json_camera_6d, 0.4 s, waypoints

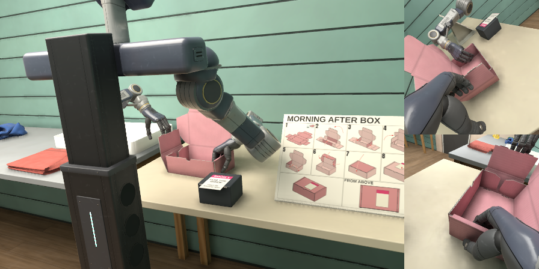R 75 147 1430, -9 99 -11, -87 -3 50, 6, tips 19 37 123, 21 57 124, 4 57 124, -12 66 120, -27 57 109. L -205 11 1605, 14 97 21, -83 0 55, 70, tips 15 -5 124, 21 -89 126, 4 -89 125, -13 -90 122, -28 -92 108. Base. Camera 532, -8 -96 -25
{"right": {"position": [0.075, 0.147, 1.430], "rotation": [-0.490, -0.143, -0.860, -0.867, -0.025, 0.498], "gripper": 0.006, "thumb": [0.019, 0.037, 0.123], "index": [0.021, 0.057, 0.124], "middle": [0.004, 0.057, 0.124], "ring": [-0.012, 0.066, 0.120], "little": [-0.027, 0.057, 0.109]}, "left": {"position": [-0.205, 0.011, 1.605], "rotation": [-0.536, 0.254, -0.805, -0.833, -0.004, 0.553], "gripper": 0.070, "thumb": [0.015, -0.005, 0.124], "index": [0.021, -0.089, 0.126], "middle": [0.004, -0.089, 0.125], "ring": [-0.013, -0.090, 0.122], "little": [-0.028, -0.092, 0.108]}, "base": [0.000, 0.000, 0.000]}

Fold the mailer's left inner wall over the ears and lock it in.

{"right": {"position": [0.076, 0.153, 1.431], "rotation": [-0.492, -0.156, -0.857, -0.866, -0.018, 0.500], "gripper": 0.000, "thumb": [0.017, 0.047, 0.120], "index": [0.020, 0.053, 0.123], "middle": [0.004, 0.057, 0.124], "ring": [-0.012, 0.068, 0.121], "little": [-0.028, 0.058, 0.109]}, "left": {"position": [-0.171, -0.006, 1.580], "rotation": [-0.535, 0.255, -0.806, -0.840, -0.259, 0.476], "gripper": 0.069, "thumb": [0.015, -0.005, 0.124], "index": [0.021, -0.090, 0.126], "middle": [0.004, -0.089, 0.125], "ring": [-0.013, -0.090, 0.122], "little": [-0.028, -0.093, 0.108]}, "base": [0.000, 0.000, 0.000]}
